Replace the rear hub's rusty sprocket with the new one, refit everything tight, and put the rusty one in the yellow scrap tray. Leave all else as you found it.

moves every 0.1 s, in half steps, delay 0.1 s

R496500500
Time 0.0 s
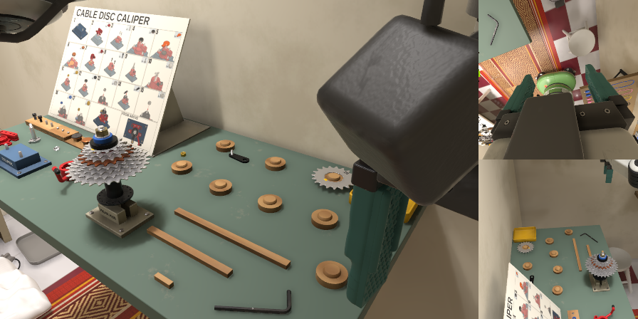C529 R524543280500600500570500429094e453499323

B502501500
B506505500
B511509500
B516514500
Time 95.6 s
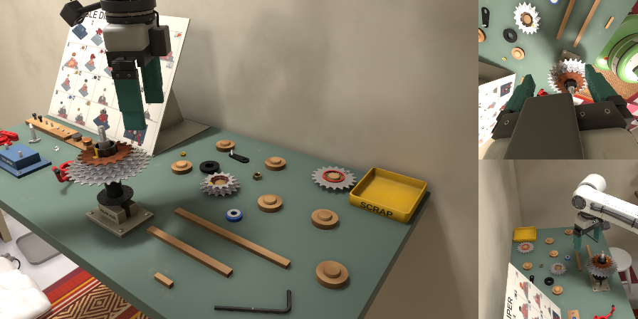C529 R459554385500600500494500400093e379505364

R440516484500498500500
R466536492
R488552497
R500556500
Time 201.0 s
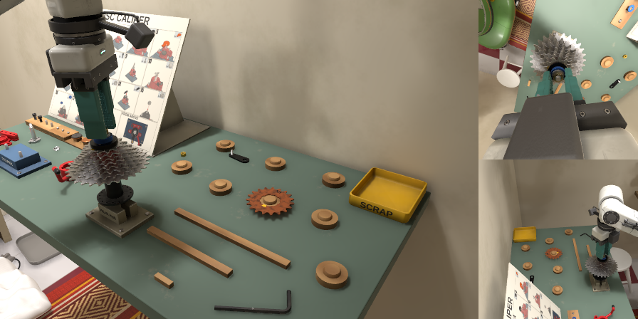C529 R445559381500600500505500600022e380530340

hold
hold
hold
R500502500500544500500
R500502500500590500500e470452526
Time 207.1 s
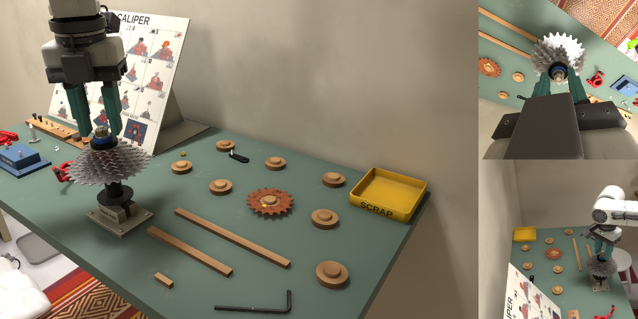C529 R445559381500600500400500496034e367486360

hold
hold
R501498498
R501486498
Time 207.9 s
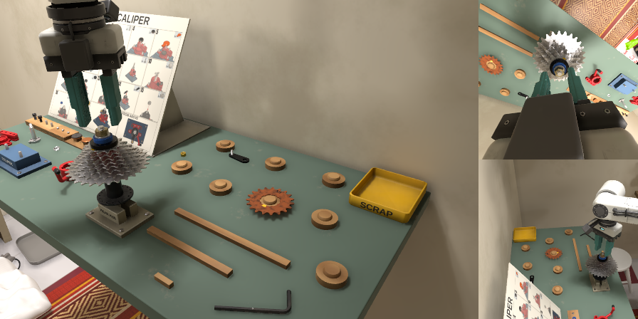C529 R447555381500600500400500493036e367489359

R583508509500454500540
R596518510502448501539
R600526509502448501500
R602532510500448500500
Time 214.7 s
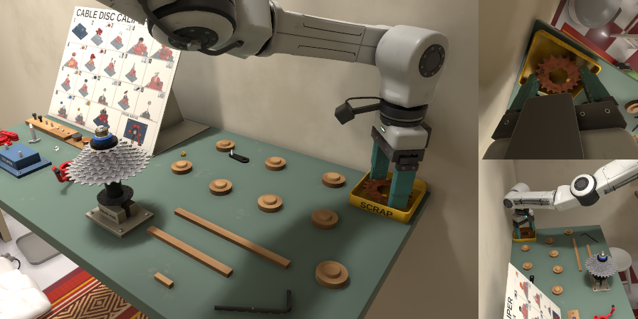C529 R560595391500600500504500400078e484513367

R500508500500502500507
hold
R500502500500500500500
hold
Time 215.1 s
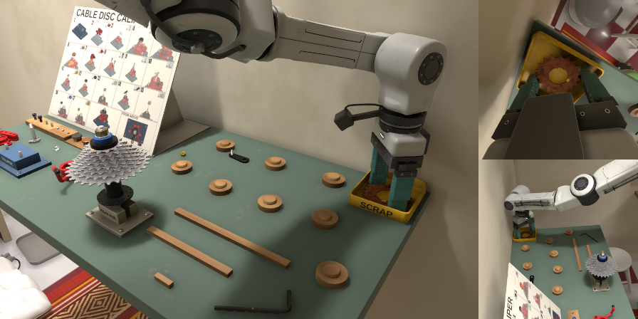C529 R560598391500600500503500400078e485514366

hold
hold
hold
R500474500
R500442500500500500509e477480529
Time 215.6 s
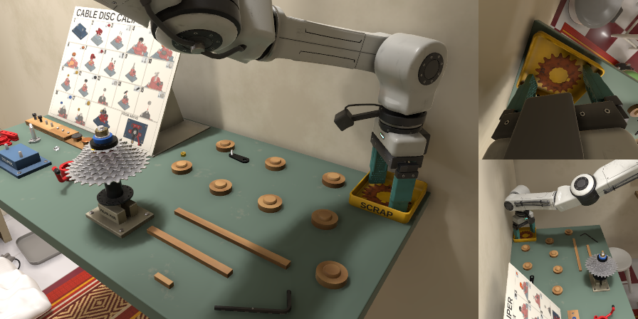C529 R560597391500600500504500400085e485514366

R499416497e471472538
R493406491e468472536
R485398483e463474537
R480400474e462474534
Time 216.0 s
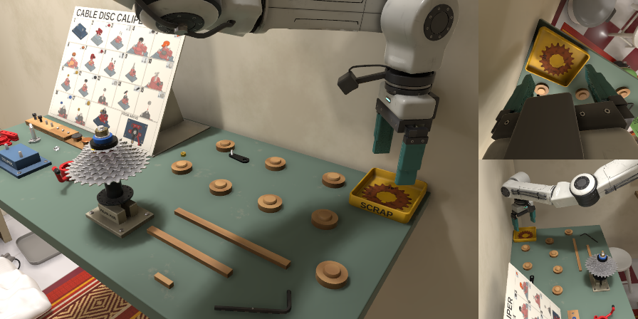C529 R559579390500600500504500400094e480510372

R473408465
R468418456
R468438458
R472460462
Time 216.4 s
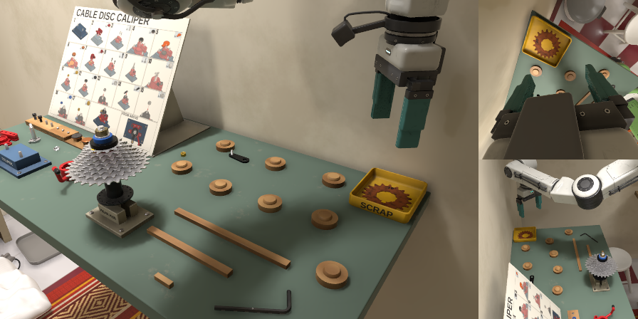C529 R553560383500600501504501400094e471506379

R481486473
R488502482
R493508491
hold
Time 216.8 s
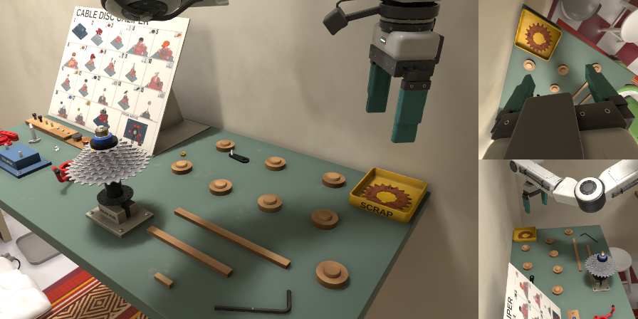C529 R549557378500600500504500400094e467507380

hold
hold
hold
hold
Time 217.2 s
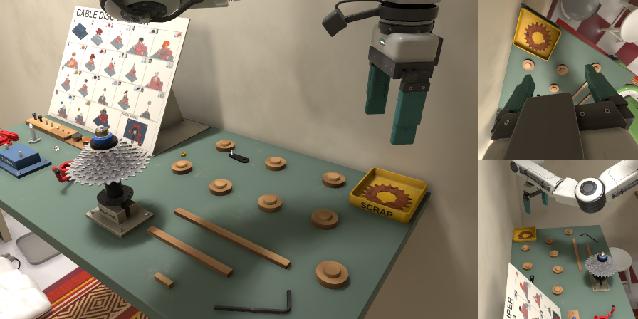C529 R549558377500600500504500400094e467507380

hold
hold
hold
hold
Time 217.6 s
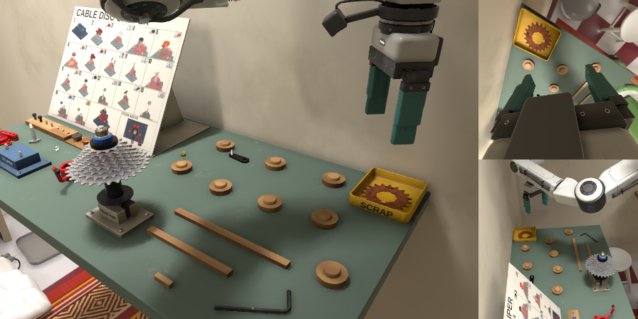C529 R549558377500600500504500400094e467507380

done
